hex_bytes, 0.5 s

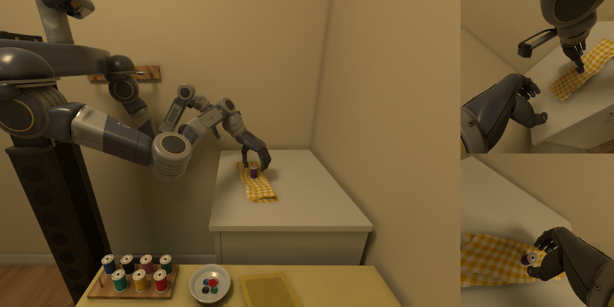R 86 359 742, 0 100 0, 97 0 -25, 46, tips 14 16 125, 21 77 125, 4 77 126, -13 78 121, -27 80 110. L -27 286 899, 21 98 -1, -98 21 5, 46, tips 15 -16 124, 21 -77 125, 4 -77 125, -13 -77 121, -27 -79 109. Camera 516, -1 39 92, 100 2 0

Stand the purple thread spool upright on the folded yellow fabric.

6A8678518800800800844800800800800800800800800800800800800800800800800800800800800800862800800800800800800800800800800800800800800800
